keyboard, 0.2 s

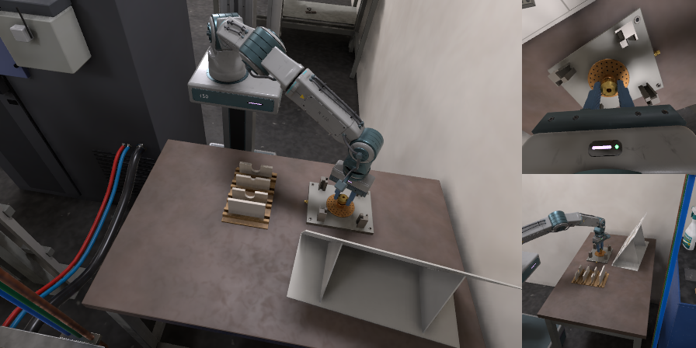R 286 751 558, 0 100 1, -83 -1 56, 29. Base. Camera 1624, 4 76 65, 100 -5 0

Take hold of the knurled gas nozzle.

> e23 x10
